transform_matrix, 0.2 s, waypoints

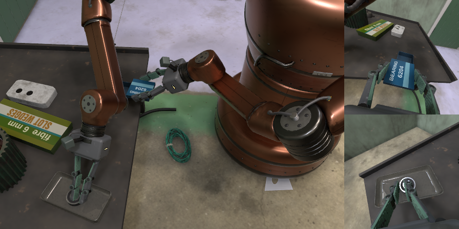R 754 -410 34, 68 8 -73, 13 -99 0, 16. L 355 -446 74, 19 -80 -57, -97 -23 1, 80. Camera 951 -13 861, -54 -29 -79, -47 88 0
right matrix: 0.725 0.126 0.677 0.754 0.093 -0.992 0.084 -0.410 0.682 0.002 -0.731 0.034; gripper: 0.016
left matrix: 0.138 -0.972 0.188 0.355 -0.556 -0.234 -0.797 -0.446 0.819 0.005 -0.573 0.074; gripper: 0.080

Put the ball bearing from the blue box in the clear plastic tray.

right matrix: 0.727 0.125 0.675 0.754 0.094 -0.992 0.083 -0.410 0.681 0.003 -0.733 0.032; gripper: 0.000
left matrix: 0.138 -0.972 0.189 0.355 -0.556 -0.234 -0.797 -0.446 0.819 0.005 -0.573 0.074; gripper: 0.077
